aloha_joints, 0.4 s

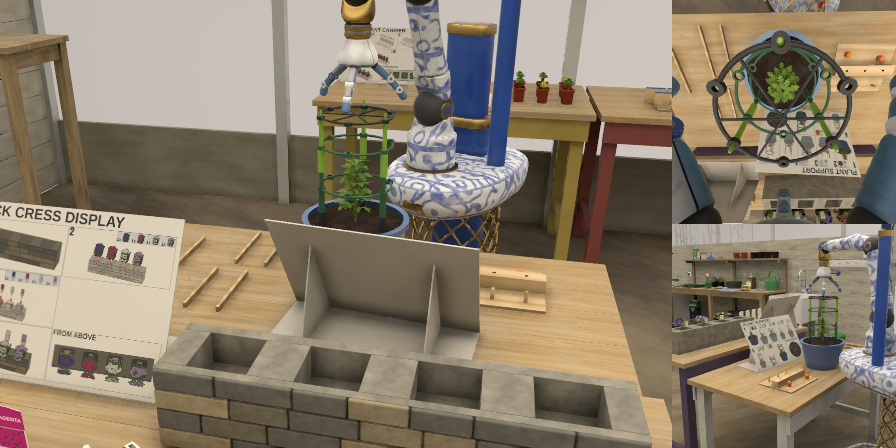R joints 18 9 23 86 -3 85 -75, 473 14 428, 0 1 -100, 17 99 1, 142, tips 0 -109 127, 96 55 128, -95 55 129. Torso joints 482. Base. Camera 1744 838 769, -76 -53 -39, -57 82 0
[0.316, 0.163, 0.402, 1.503, -0.056, 1.483, -1.316, 1.00, 0.000, -0.109, 0.127, 0.096, 0.055, 0.128, -0.095, 0.055, 0.129, 0.482, 0.000, 0.000, 0.000]

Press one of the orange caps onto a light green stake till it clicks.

[0.265, 0.185, 0.448, 1.400, -0.073, 1.568, -1.400, 1.00, 0.000, -0.090, 0.142, 0.079, 0.046, 0.141, -0.079, 0.046, 0.141, 0.483, 0.000, 0.000, 0.000]
